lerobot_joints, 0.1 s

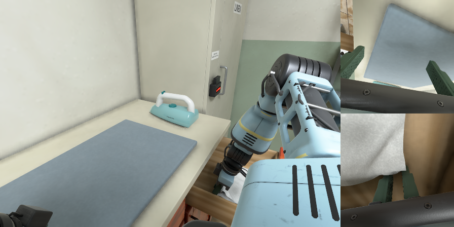R joints 4 116 -50 100 21 12 79, 288 -638 740, 29 3 -96, -13 99 -1, 17. L joints 109 6 -74 102 -106 74 -164, 435 -152 982, 13 -55 -83, 98 22 1, 110. Torso joints 387. Head -59 25. Camera 169 -79 1323, 47 -78 -42, -86 -52 0
{"right_j1.pos": 3.9, "right_j2.pos": 115.9, "right_j3.pos": -49.6, "right_j4.pos": 99.7, "right_j5.pos": 20.8, "right_j6.pos": 11.9, "right_j7.pos": 78.7, "right_grip.pos": 15, "left_j1.pos": 108.5, "left_j2.pos": 6.0, "left_j3.pos": -73.8, "left_j4.pos": 102.1, "left_j5.pos": -106.4, "left_j6.pos": 73.8, "left_j7.pos": -164.0, "left_grip.pos": 100, "t1.pos": 386.8, "pan.pos": -58.9, "tilt.pos": 24.7}

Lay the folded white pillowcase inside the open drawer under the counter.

{"right_j1.pos": 0.7, "right_j2.pos": 117.8, "right_j3.pos": -48.5, "right_j4.pos": 100.1, "right_j5.pos": 20.8, "right_j6.pos": 12.3, "right_j7.pos": 80.1, "right_grip.pos": 15, "left_j1.pos": 108.5, "left_j2.pos": 6.1, "left_j3.pos": -73.8, "left_j4.pos": 102.0, "left_j5.pos": -106.4, "left_j6.pos": 73.8, "left_j7.pos": -164.1, "left_grip.pos": 100, "t1.pos": 386.8, "pan.pos": -58.9, "tilt.pos": 24.7}
